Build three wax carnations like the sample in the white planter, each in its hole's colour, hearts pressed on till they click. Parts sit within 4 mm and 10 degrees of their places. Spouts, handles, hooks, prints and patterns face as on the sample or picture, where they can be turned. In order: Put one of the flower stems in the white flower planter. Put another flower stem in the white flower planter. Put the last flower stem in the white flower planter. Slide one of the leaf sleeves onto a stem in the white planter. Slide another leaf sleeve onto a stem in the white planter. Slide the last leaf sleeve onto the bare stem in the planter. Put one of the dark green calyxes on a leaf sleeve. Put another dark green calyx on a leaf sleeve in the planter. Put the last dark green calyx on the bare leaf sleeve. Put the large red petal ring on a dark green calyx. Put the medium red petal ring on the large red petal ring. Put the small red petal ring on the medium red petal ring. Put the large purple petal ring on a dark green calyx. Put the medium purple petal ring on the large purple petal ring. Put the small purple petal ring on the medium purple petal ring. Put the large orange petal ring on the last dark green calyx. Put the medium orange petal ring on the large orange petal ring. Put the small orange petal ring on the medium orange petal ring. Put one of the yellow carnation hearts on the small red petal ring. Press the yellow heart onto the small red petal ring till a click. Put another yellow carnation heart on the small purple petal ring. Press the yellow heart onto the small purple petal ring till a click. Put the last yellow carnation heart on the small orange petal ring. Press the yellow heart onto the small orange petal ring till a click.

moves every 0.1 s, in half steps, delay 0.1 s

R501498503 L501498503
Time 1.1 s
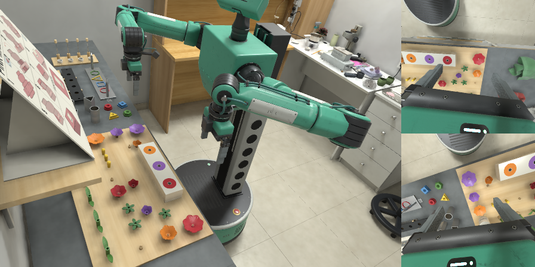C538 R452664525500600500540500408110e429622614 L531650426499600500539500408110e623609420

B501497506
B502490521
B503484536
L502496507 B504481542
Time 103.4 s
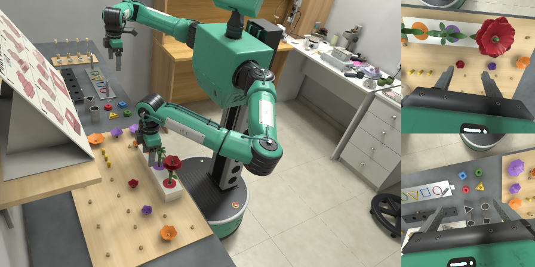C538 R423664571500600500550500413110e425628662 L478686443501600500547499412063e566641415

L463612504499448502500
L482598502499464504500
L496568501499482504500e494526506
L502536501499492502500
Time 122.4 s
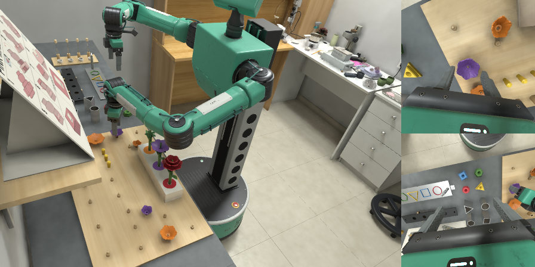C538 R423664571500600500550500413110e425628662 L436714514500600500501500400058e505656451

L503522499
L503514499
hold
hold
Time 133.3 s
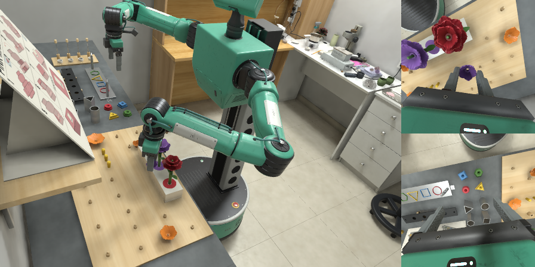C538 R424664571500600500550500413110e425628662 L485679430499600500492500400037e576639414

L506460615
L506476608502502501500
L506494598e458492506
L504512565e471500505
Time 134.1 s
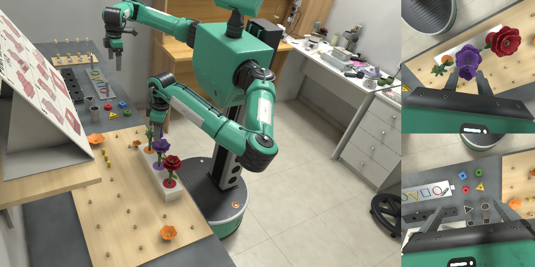C538 R423664571500600500550500413110e425628662 L486674463500600501490501401037e564637415

hold
L513500500
L521502501502500501500
L517504500
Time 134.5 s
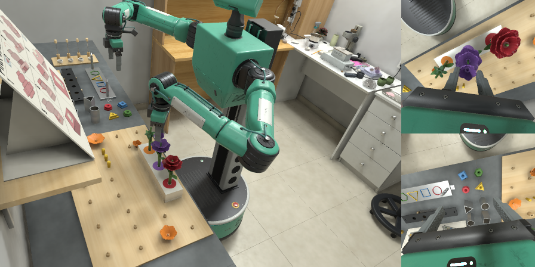C538 R423664571500600500550500413110e425628662 L488674463500600500489500401037e565637415

L511508500
L506512502501500498500
L502516501
L502516501
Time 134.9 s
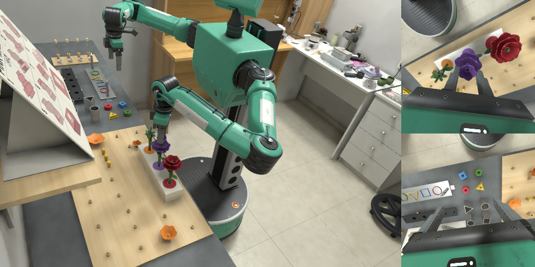C538 R424664571500600500550500413110e425628662 L489677463500600501489502401037e567638415

L502514501
L502512501
L502510501
hold
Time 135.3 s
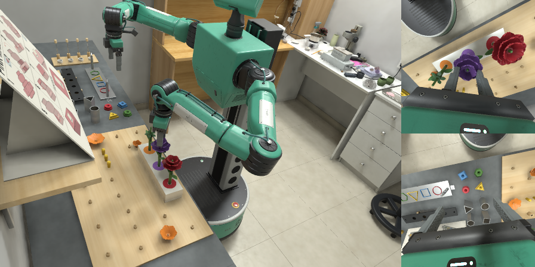C538 R424664571500600500550500413110e425628662 L489680463500600501489501401037e568640415

hold
hold
L501498503500500500540
L501498503500500500540
L502498501499500502533
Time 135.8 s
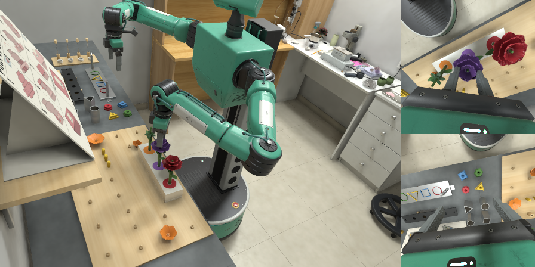C538 R424664571500600500550500413110e425628662 L489681463500600501489501401037e568640415

hold
L504498501500500500500
hold
L499490502
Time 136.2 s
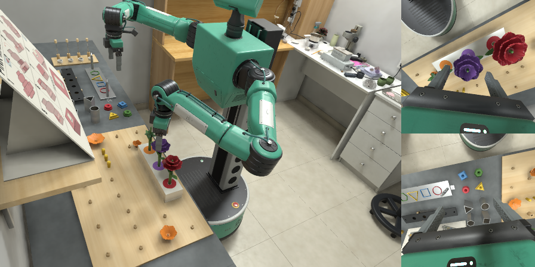C538 R424664571500600500550500413110e425628662 L489680463500600501489501401078e568640415

L499476502500498500500
L484468509500494500500
L455466524500490500500
L429488539500484500500
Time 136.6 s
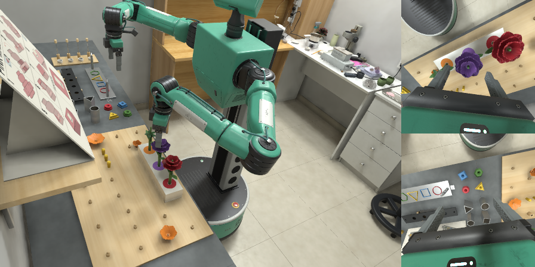C538 R424664571500600500550500413110e425628662 L488676464500600501491501400078e565639415

L414526546498480499500e401506527
L409552548498476499500e401518533
L410558551499472502500e406528539
L410558551499472502500e411530543
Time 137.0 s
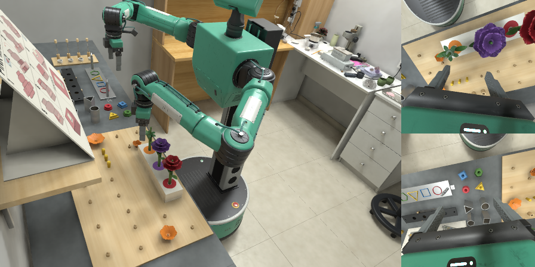C538 R423664571500600500550500413110e425627662 L469680473501600501506501400078e545640421

L409556548499472502500e410528551
L406558549499470502500e412530558
L408560550499472502500e417530562
L409560548499474502500e418530569
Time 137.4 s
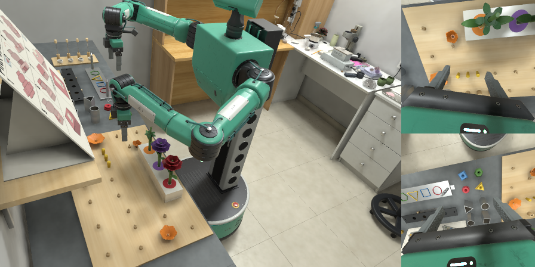C538 R423664571500600500550500413110e425628662 L448693484501600501528500404078e525646431

L409560548499474502500e423532574
L412556545499478504500e428526576
L417552543499484504500
L435540534499488502500
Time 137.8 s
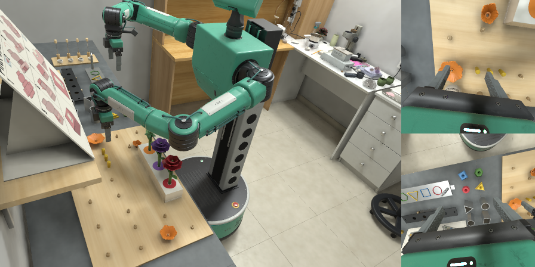C538 R423664571500600500550500413110e425628662 L430705494501600500544500410078e508652447

L458526521
L478514509
hold
hold
